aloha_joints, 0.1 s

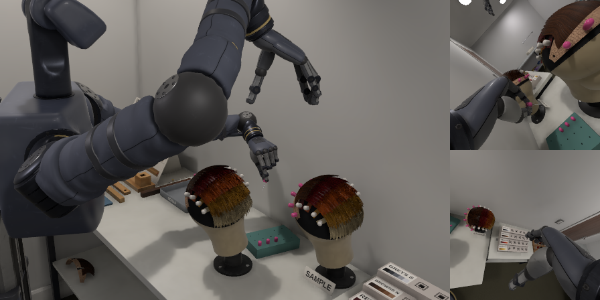R joints 130 40 -84 100 94 -97 60, 487 -148 618, 0 0 -100, 100 0 0, 96, tips 15 -12 123, 21 106 124, 4 106 125, -13 107 122, -28 104 102. L joints 49 36 -20 52 104 -92 -93, 611 292 243, 19 -46 -87, 0 89 -46, 0, tips 15 -36 125, 17 -57 126, 7 -45 63, -10 -42 56, -22 -42 51. Torso joints 755. Base. Camera 189 -1001 849, 20 91 -36, 98 -21 3
[0.850, 0.634, -0.342, 0.911, 1.820, -1.611, -1.630, 0.00, 0.015, -0.036, 0.125, 0.017, -0.057, 0.126, 0.007, -0.045, 0.063, -0.010, -0.042, 0.056, -0.022, -0.042, 0.051, 2.273, 0.693, -1.469, 1.741, 1.638, -1.700, 1.055, 1.00, 0.015, -0.012, 0.123, 0.021, 0.106, 0.124, 0.004, 0.106, 0.125, -0.013, 0.107, 0.122, -0.028, 0.104, 0.102, 0.755, 0.000, 0.000, 0.000]

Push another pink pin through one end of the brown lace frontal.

[0.804, 0.688, -0.310, 0.970, 1.979, -1.675, -1.506, 0.00, 0.018, -0.051, 0.120, 0.019, -0.041, 0.120, 0.007, -0.045, 0.063, -0.011, -0.042, 0.057, -0.021, -0.042, 0.051, 2.274, 0.692, -1.469, 1.739, 1.639, -1.701, 1.055, 1.00, 0.015, -0.012, 0.123, 0.021, 0.106, 0.124, 0.004, 0.106, 0.125, -0.013, 0.107, 0.122, -0.028, 0.104, 0.102, 0.754, 0.000, 0.000, 0.000]
